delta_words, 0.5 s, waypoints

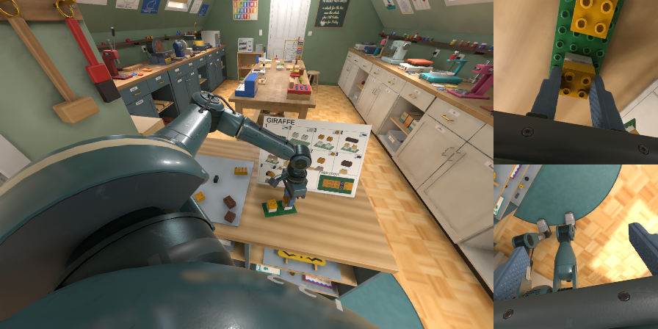R 437 256 -65, 0 100 0, 64 0 -77, 110. L 161 521 388, 0 100 0, -16 0 99, 30. Base. Head 50 41. Camera 571, 0 66 75, 100 0 0

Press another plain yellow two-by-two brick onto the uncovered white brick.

L down 19 close 30 B500500500 E499500
